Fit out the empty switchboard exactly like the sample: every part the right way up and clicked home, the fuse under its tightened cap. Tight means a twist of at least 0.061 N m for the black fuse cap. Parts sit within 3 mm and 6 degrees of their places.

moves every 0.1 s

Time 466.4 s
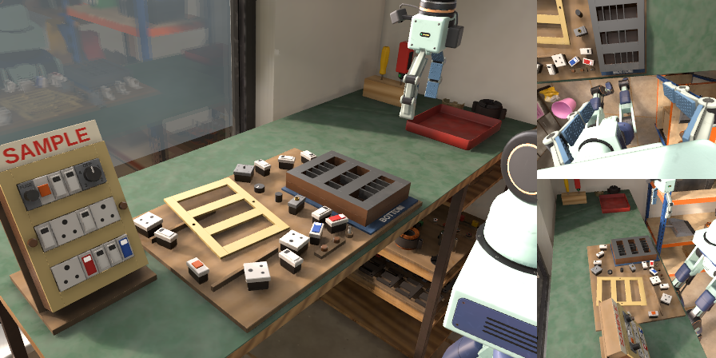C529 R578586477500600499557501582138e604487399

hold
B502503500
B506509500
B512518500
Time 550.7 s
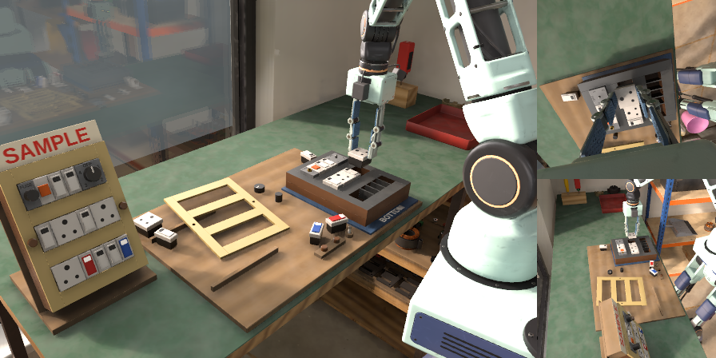C529 R560623509500600498570499428043e563503438

hold
hold
hold
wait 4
R500501500
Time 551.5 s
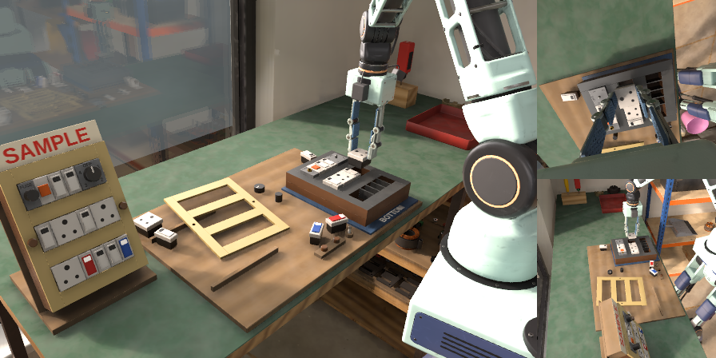C529 R560624509500600499570499429043e563503438

R500503500
R500507500
R501511500501500500500
R501514501
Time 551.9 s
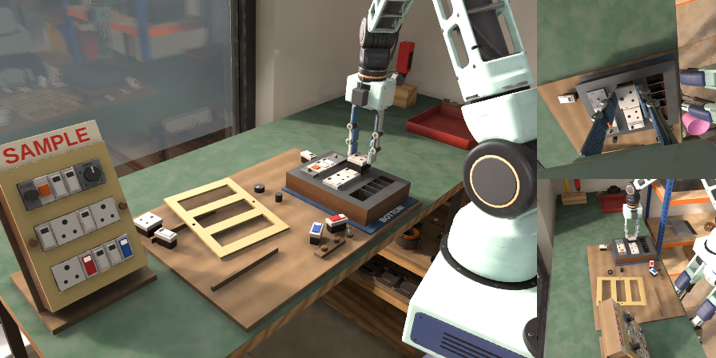C529 R560627509500600499570500429043e562504439

R500516501
R500518500
R499518500500500500500
R500513500
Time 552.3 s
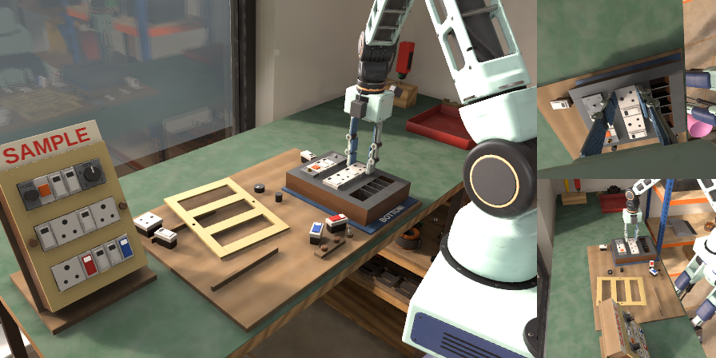C529 R560634509500600499570499429043e561506442

R500508500
R500508500
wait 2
R500504500
R500500500
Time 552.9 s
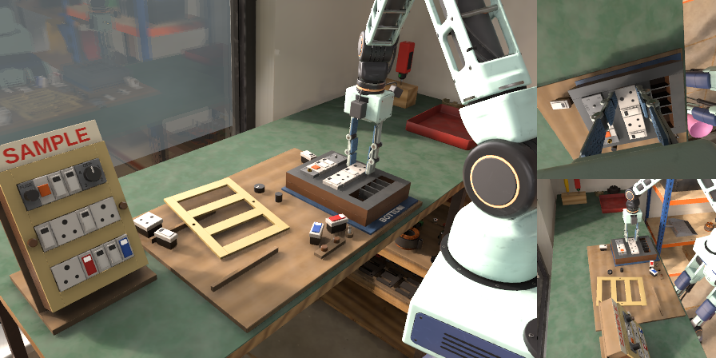C529 R560634509500600500570499429043e561507443

hold
R500500500500500500511
hold
hold
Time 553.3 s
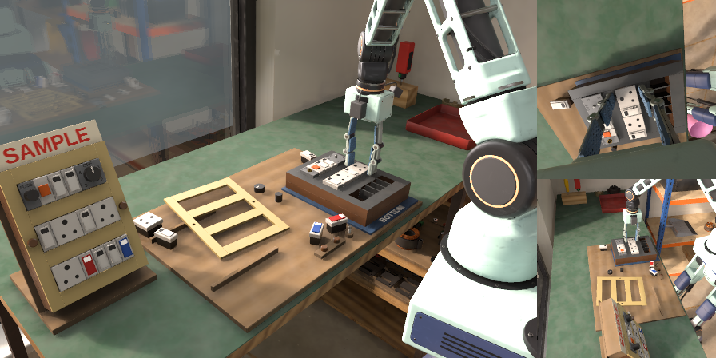C529 R560634509501600500570499429054e561507442

hold
R500499500
R500497500
R500493500
R499486498500501500500
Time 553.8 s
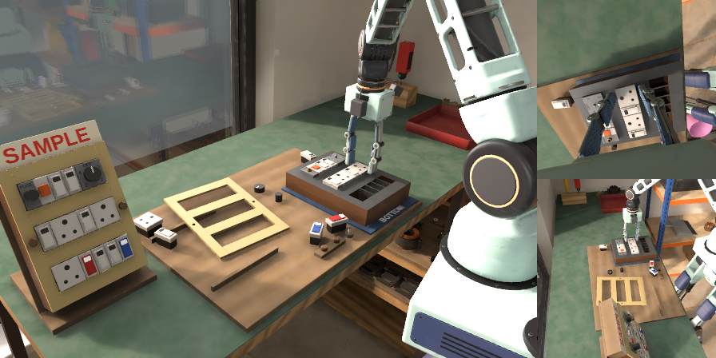C529 R560633509500600499570499429054e561506442

R498481496500502500500
R493482487500507500500
R487486476499513500500
R480492464500519500500
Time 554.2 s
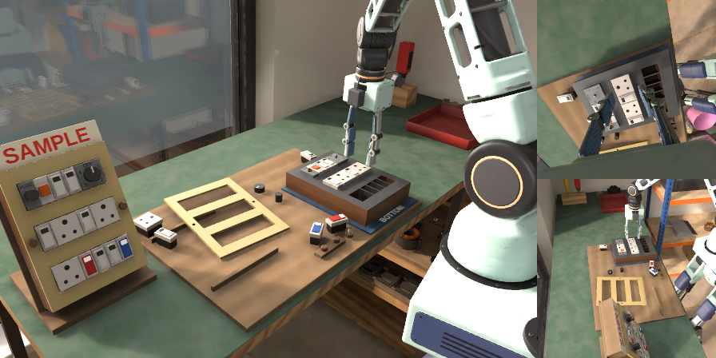C529 R558626505500600500564500423054e561501434

R475498456500524500500
R472501452499526500500
R472502452499526500500
R472502451499527500500
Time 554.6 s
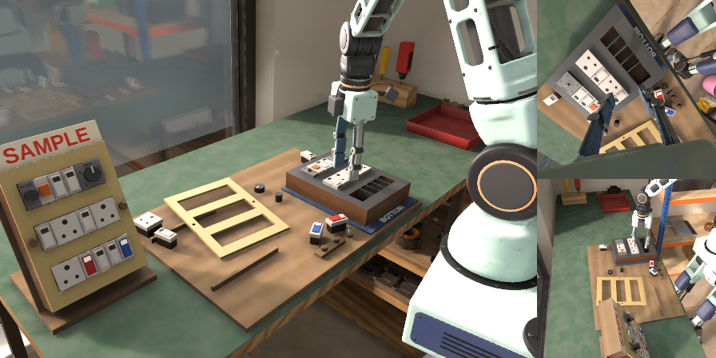C529 R545625483500600500528500404054e559496420

R473502450499527500500
R473502451500527500500
R474503452500526500500
R477505459499522500500
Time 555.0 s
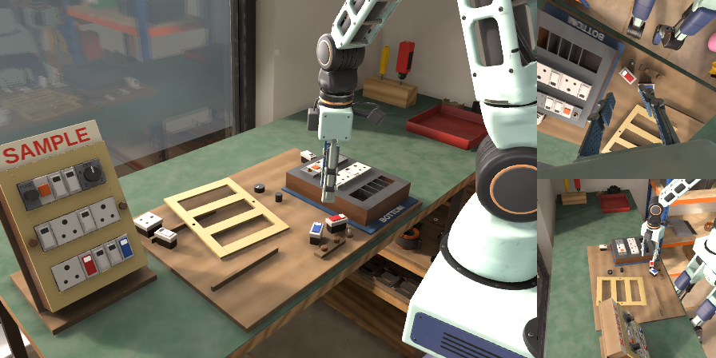C529 R533626462500600501488501401054e560492407

R483508470499517500500
R490509482499511500500
R495508491499505500500
R498506497
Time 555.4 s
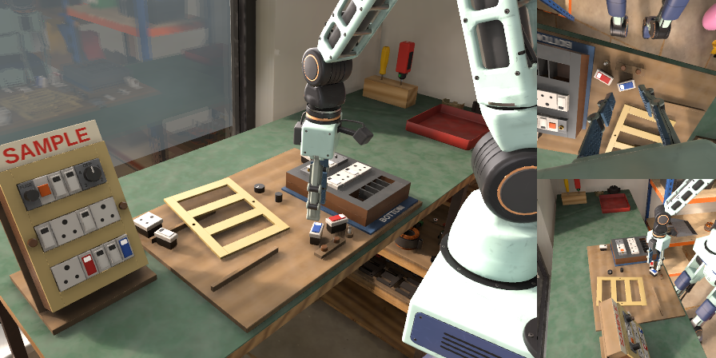C529 R527629453501600500471500404054e557493404

hold
hold
R500500500
hold
hold
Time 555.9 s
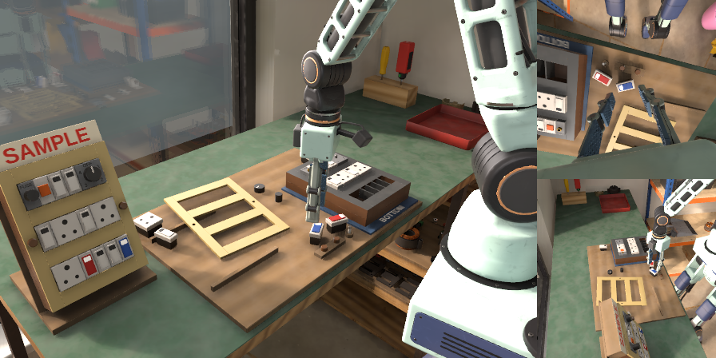C529 R527630453501600500471500404054e557493404

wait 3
R500503500
R500507500
R500514500
R500520501
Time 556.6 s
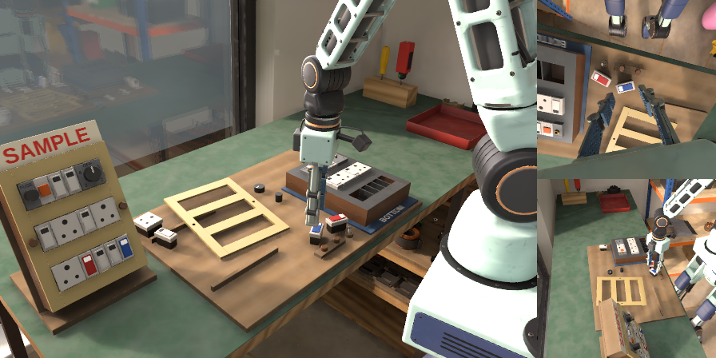C529 R527633453501600500471500404054e554494406

R500520501e488507512
R500516500e492505511
R501510500e494503506
R500504500
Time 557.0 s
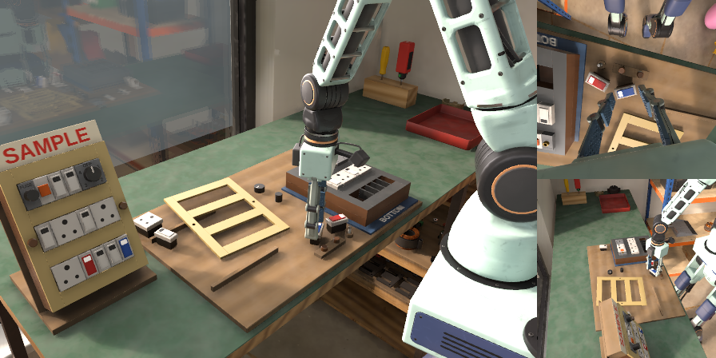C529 R527640453501600500471500404054e549497410

R500501500
hold
hold
R500500500500500500482
hold
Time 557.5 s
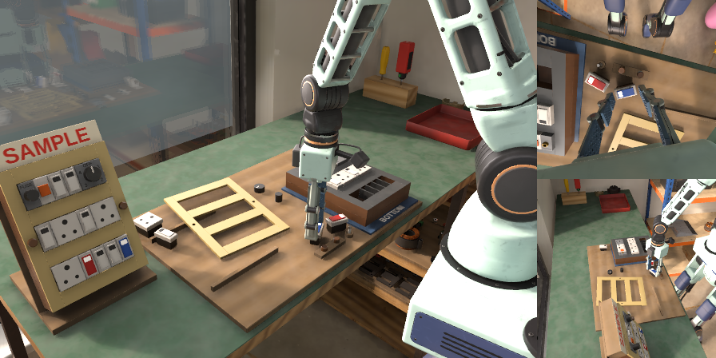C529 R527641453501600500471500404052e549497410

hold
hold
hold
hold
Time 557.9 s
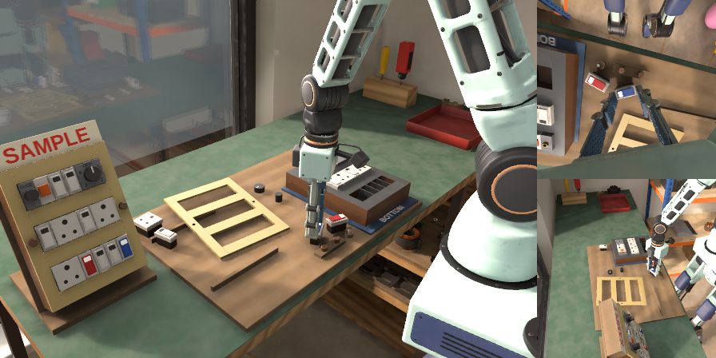C529 R527641453501600500471500404043e549497410

R500498500500500500492
R500494500
R500485500
R500475500
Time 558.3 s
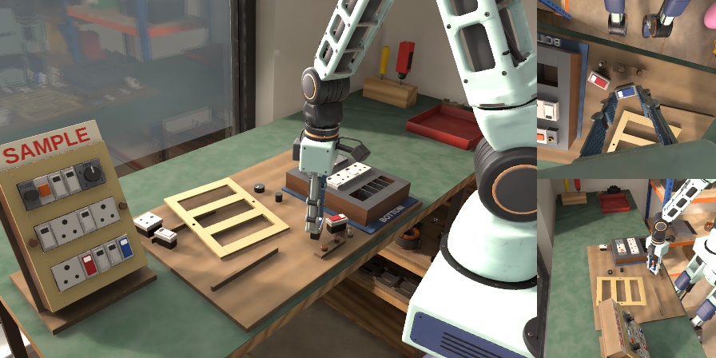C529 R527636453501600500471500404043e551496408

R502468501500499500500
R505464504500498500500
R511469511500493500500
R521479521500485499500
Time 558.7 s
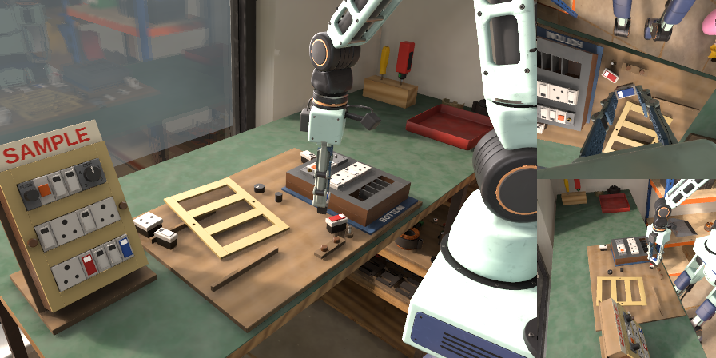C529 R531622456500600500479500402043e564490403

R531491531500479499500
R538497539500474500500
R542500542500471500500
R542501542500471499500
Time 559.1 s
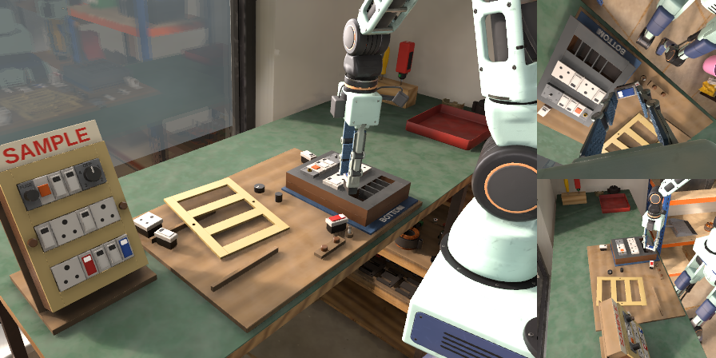C529 R548620472499600499518499402043e567491410

R541502541501471499500
R542502542501470499500
R540502539501472499500
R536502536501475500500
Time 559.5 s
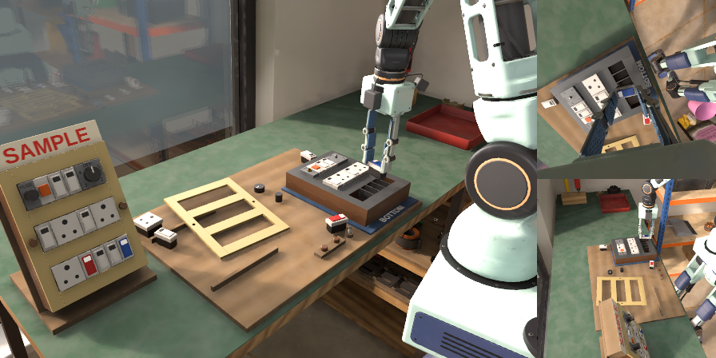C529 R564621488500600499553499416043e566494421

R527503527501481500500
R516504517501488499500
R507504508501494499500
R502503503
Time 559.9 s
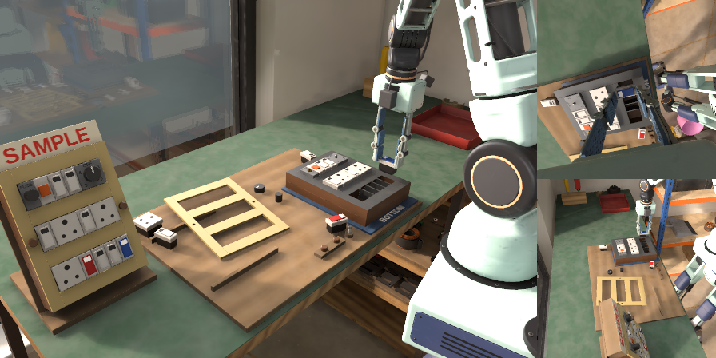C529 R572623496501600499570499428043e567497429

hold
R500501500500500500500
hold
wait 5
R500501500
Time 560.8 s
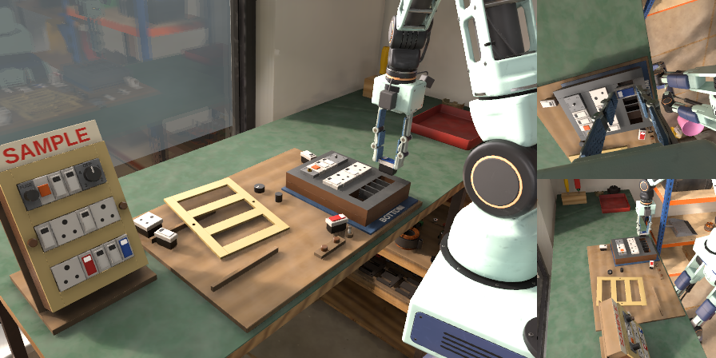C529 R572623496501600500570499428043e567497429

R500503500
R500507499
R500511499
R500514500500499500500
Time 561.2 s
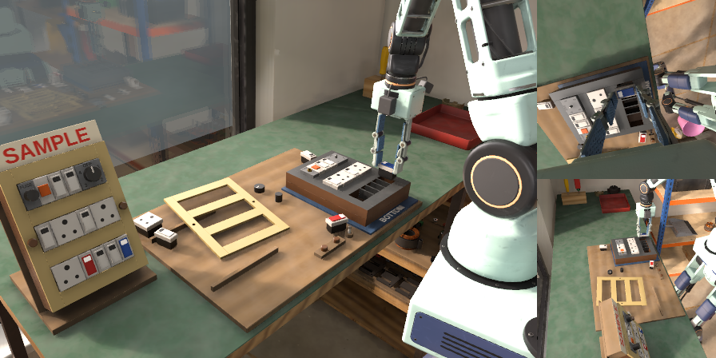C529 R573627496501600499570499428043e567498431

R500517500
R500519500
R500517500
R500514500
